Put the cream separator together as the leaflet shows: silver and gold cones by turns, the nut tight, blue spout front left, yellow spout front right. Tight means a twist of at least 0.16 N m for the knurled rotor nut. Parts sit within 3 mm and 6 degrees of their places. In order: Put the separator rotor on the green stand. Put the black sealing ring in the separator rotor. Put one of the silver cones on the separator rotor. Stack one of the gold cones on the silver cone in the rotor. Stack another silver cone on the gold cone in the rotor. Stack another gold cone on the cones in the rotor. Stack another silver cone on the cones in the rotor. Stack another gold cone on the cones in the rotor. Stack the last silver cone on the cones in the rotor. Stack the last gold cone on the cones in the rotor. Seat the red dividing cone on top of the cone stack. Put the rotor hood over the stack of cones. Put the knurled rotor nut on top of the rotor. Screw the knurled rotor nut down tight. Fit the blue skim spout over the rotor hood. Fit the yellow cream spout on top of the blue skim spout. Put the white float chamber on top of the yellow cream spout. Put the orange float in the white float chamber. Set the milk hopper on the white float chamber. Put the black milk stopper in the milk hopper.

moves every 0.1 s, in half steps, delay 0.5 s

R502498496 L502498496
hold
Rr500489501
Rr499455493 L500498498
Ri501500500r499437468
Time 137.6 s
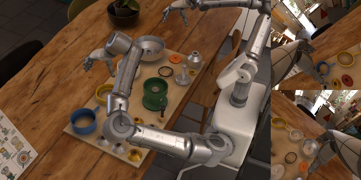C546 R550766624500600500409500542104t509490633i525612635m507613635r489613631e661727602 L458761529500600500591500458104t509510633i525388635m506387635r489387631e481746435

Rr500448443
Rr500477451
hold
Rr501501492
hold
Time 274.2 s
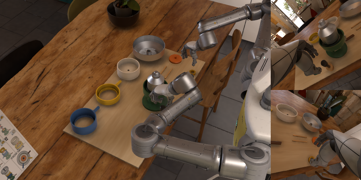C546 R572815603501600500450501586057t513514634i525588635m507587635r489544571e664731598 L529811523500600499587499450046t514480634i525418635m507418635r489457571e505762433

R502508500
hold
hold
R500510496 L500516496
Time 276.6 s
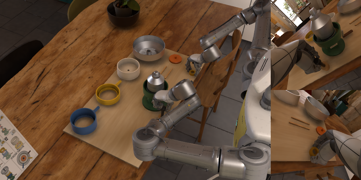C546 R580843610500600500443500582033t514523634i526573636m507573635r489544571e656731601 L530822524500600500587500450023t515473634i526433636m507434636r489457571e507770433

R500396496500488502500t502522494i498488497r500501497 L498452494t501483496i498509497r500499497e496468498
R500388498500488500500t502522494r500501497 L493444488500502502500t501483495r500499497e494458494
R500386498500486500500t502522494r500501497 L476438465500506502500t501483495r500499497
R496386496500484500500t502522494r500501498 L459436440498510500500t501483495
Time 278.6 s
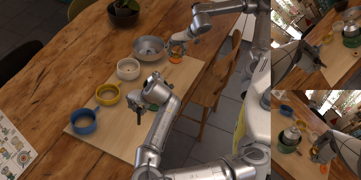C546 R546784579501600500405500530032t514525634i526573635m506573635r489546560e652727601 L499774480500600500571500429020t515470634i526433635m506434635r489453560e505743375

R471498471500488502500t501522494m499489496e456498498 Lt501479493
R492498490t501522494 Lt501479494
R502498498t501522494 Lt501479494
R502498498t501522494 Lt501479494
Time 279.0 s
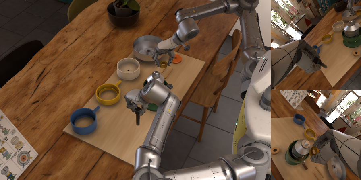C546 R529785563500600500401500510032t514525634i526573635m507573635r489546560e629727605 L498774480500600500571500429020t515470634i526433635m506434635r489453560e505743374

Rt501522494 Lt501479494
Rt501522494 Lt501479493
Rt501522494 Lt501479493
Rt501522494 Lt501479493
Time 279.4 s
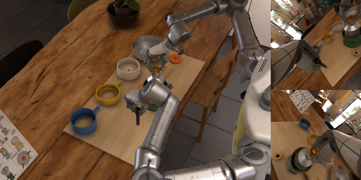C546 R522785556500600500400500500032t514525634i526573635m507573635r489546560e619726604 L498773479500600500571500429020t515470634i526433635m506434635r489453560e505743374

Rt501522494 Lt501479494
R504498498t501522494 Lt501479494
Rt501522494 Lt501479494
Rt501522494 Lt501479493
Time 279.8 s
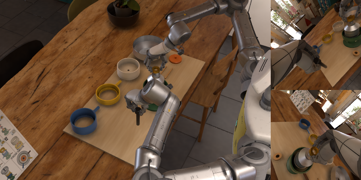C546 R522785556500600500400500500032t514525634i526573635m507573635r489546560e619726604 L498774479500600500571500429020t515470634i525433635m506434635r489453560e505743374

Rt501522494 Lt501479493
Rt502522494 Lt501479493
R502500496t502522494 Lt500479494
R502506496502500500500t502522494 Lt500479494
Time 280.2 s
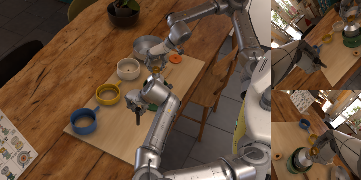C546 R522785556500600500400500500032t514525634i526573635m507573635r489546560e619726604 L498774480500600500571500429020t515470634i525433635m506434635r489453560e505743374

R502510496504500500500t502522494 Lt500479494
R500510496t502522494 Lt500479493
R502508496t502522494 Lt500479493
R502508496t502522494 Lt500479493
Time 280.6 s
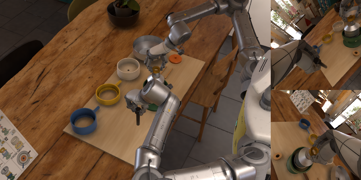C546 R522785556500600500400500500032t514525634i526573635m507573635r489546560e619726604 L498774480500600500571500429020t515470634i526433635m506434635r489453560e505743374

R502506498500500500500t502523494 Lt500479494
R500502498498500500500t502523494 Lt500479494
R500502498496500500500t502523494 Lt500479494
Rt502523494 Lt500479493i499511496
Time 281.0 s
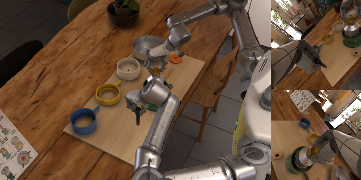C546 R522788556500600502400500500032t514525634i526573635m507573635r489546560e618727604 L498774480500600500571500429020t515470634i525433635m506434635r489453560e505743374

Rt502523494 Lt500478493
Rt502523494m500490497 Lt500479493
Rt502523494 Lt500479494
R502502496500524498500t502523494 Lt500479494
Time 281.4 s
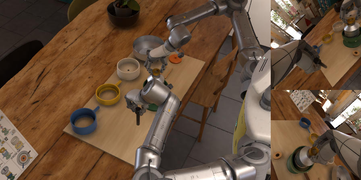C546 R522789556500600501400500500032t514525634i526573635m507572635r489546560e618727605 L499773480500600500571500429020t515470634i525433635m506434635r489453560e505743374

R502502496500566498500t502523494 Lt500479494
R502502496502596500500t502523494 Lt500478493
R502502496502606500500t502523494e399476473 Lt500478493
R500500498502608500500t502523494 Lt500478493
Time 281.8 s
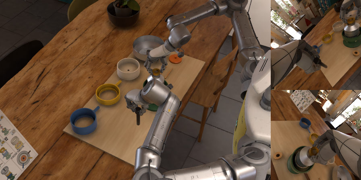C546 R522789556500600500400500500031t514525634i526573635m507572635r489546560e618727605 L499773479500600500571500429020t515470634i527434635m506434635r489453560e505743374

R500500498502608498500t502523494 Lt500478493
R502502496502610498500t502523494 Lt500478493
R502502496504608498500t502523494e394480445 Lt500478493
R502502496504606496500t502523494e411454432 Lt500479493
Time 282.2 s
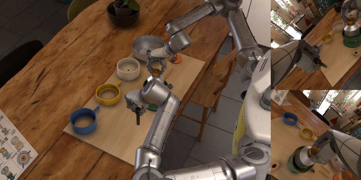C546 R522789556500600499412500548032t514525634i526573635m507573635r489546560e611725603 L499774479500600500571500429020t515470634i527434635m506434635r489453560e505743374

R502500496502608496500t502523494e427440427 Lt500479493
R502500496502610498500t502523494e441438425 Lt500479493i497511497
R502500498502608500500t502523494e451460440 Lt500479494
R502500498500608500500t502522494 Lt500479494
